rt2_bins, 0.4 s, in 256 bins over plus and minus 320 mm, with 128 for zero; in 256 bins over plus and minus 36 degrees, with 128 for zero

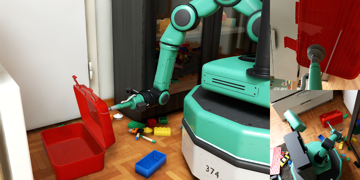R 346 446 195, -9 100 2, 24 4 -97, 0. Camera -382 799 548, 78 -53 -33, -56 -83 0

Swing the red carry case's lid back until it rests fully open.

0 127 117 125 178 123 127 0
